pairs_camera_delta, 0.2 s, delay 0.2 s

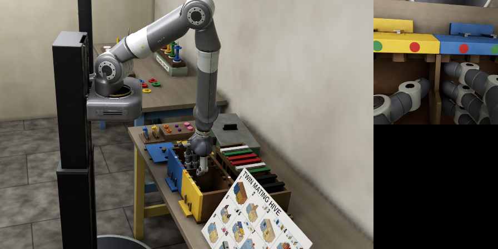R 45 188 1797, -10 85 52, -34 -52 78, 15, tips 0 -20 176, 30 18 178, 0 18 178, -30 18 178. Base. Camera 1083, 6 -90 -44

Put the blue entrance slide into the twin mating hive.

position x=+1 y=-7 z=-3 grip=+3 thumb thumb_x=+0 thumb_y=-2 thumb_z=+0 index index_x=+0 index_y=+1 index_z=+0 middle middle_x=+0 middle_y=+1 middle_z=+0 ring ring_x=+0 ring_y=+1 ring_z=+0 | base forward=+0 left=+0 turn_left=+0.0
